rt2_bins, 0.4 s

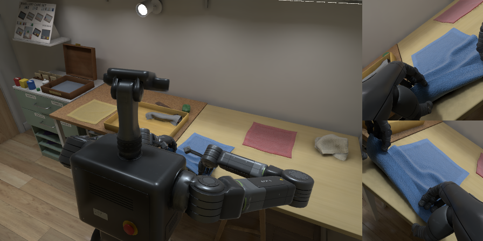R 415 -74 774, -12 21 -97, 98 20 -7, 37, tips 15 21 124, 21 72 125, 4 74 126, -13 73 121, -27 74 109. L 449 96 808, 18 -16 -97, -97 16 -20, 30, tips 15 -24 124, 22 -70 125, 4 -69 125, -13 -70 122, -28 -71 110. Base. Camera -379 -359 1602, 76 36 -54, 43 -90 -1

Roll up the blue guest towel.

0 128 128 128 128 128 128 157 128 128 128 128 128 128 128 127 128 129 127 128 128 128 128 129 131 131 128 128 128 178 128 128 128 127 129 128 128 128 129 128 128 128 128 128 128 128 128 128
